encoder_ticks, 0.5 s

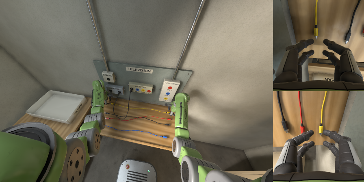R joints 6 18 9 78 43 -120 33, 579 -239 65, 13 1 -99, 99 5 13, 24, tips 18 -20 147, 18 20 146, -18 21 147, -18 -20 146. L joints 22 31 9 57 146 114 119, 596 388 65, 9 -2 -100, -100 3 -9, 24, tips 19 20 146, 18 -20 146, -18 -20 147, -18 20 147. Torso joints 829. Base. Head 9 48. Camera 112 13 824, 66 11 -75, 16 -99 0
2113,2254,2148,2935,2533,681,2419,24,18,-20,147,18,20,146,-18,21,147,-18,-20,146,2295,2396,2155,2698,3705,3342,3405,24,19,20,146,18,-20,146,-18,-20,147,-18,20,147,829,0,0,2048,2152,2595

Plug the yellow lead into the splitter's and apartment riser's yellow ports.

2085,2279,2116,2884,2479,776,2434,24,18,-20,147,18,20,146,-18,20,147,-18,-20,146,2255,2382,2150,2709,3712,3329,3455,24,19,20,146,18,-20,146,-18,-21,147,-18,20,147,829,0,0,2048,2153,2593
